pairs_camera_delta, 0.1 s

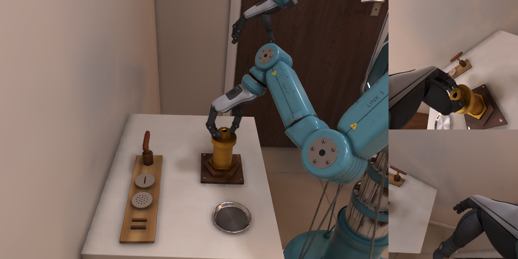R 179 -264 1007, -1 81 58, -90 -26 35, 96, tips 15 -13 123, 21 106 124, 4 106 125. L 81 3 888, -1 82 57, 97 -13 21, 25, tips 16 -26 124, 23 -66 125, 6 -66 124. Base. Camera 657, 1 -81 -58

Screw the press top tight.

R: position x=+0 y=+0 z=+0 thumb thumb_x=+0 thumb_y=+1 thumb_z=+0 | L: position x=-1 y=+0 z=+0 rotation rx=-0.3 ry=+20.0 rz=+14.3 grip=-15 thumb thumb_x=+2 thumb_y=-24 thumb_z=-7 index index_x=-1 index_y=+13 index_z=-4 middle middle_x=-1 middle_y=+12 middle_z=-4 | base forward=+0 left=+0 turn_left=+0.0
